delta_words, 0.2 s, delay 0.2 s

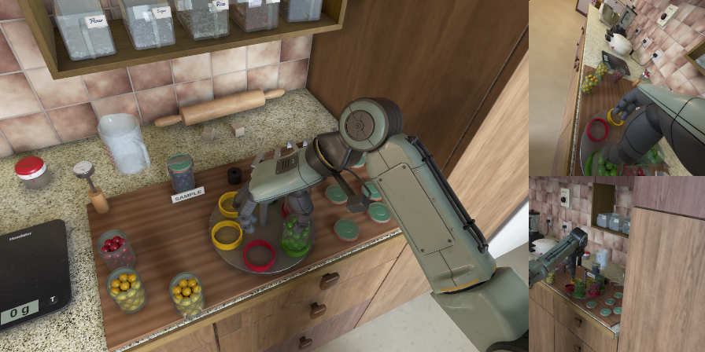R 37 520 371, 2 100 0, -99 2 12, 67, tips 19 13 149, 31 100 150, 8 98 150, -14 51 73. Base. Camera 654, 3 73 69, 100 -4 0

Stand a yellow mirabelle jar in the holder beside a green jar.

R left 76 down 8 near 51 tipleft 1 open 5t501497500i500502500m500503500r500498507 B500500500
